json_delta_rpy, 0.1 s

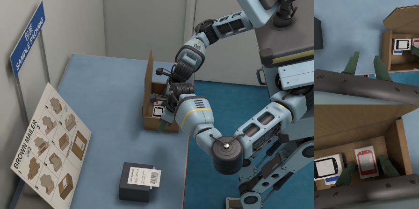R 487 -94 21, 39 -4 -92, -9 -100 1, 62. L 490 156 134, 29 -15 -95, -32 -95 6, 38. Base. Camera 529 1417 1435, -1 -72 -69, -100 -2 3

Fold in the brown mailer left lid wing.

{"right": {"position": {"x": -0.1, "y": 0.3, "z": 19.1}}, "left": {"position": {"x": 4.0, "y": -0.9, "z": -0.6}, "rotation": {"roll": -1.9, "pitch": -2.3, "yaw": -4.5}, "grip": 0.00}}
